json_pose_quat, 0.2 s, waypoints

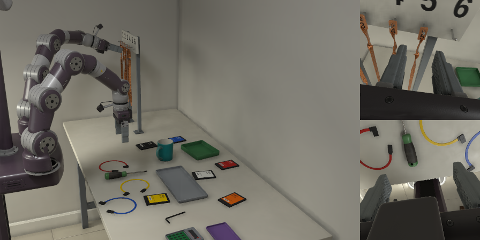R 413 -26 221, 0 0 -100, 0 -100 0, 94. L 558 536 492, 94 1 -33, 1 -100 -1, 39. Base. Camera -11 -1696 923, 36 87 -34, 92 -38 1
{"right": {"position": [0.413, -0.026, 0.221], "rotation": [0.001, 1.000, 0.000, -0.001], "gripper": 0.094}, "left": {"position": [0.558, 0.536, 0.492], "rotation": [0.005, -0.817, -0.003, -0.577], "gripper": 0.039}, "base": [0.000, 0.000, 0.000]}

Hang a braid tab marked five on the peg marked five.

{"right": {"position": [0.413, -0.027, 0.221], "rotation": [0.001, 1.000, 0.000, 0.000]}, "left": {"position": [0.507, 0.536, 0.506], "rotation": [0.008, -0.819, 0.005, -0.573], "gripper": 0.040}}
